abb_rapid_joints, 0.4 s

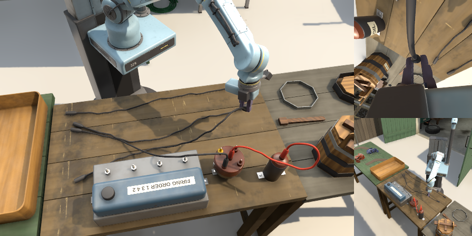R joints -16 51 -23 68 3 59 57, 740 49 170, 23 -5 -97, -95 -20 -22, 15. Torso joints 529. Base. Camera 1018 -512 923, -44 38 -82, 66 76 0
MoveAbsJ [-16.5,51.3,-22.6,68.4,2.6,58.6,56.9], vmax, fine, tool0;
g_MoveTo 14.5;
Set_torso [528.9];
Set_base [0.0,0.0,0.0];

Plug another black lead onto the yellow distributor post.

MoveAbsJ [-19.0,50.5,-28.5,71.9,-5.4,51.9,53.9], vmax, fine, tool0;
g_MoveTo 0.0;
Set_base [-0.1,-0.1,0.0];
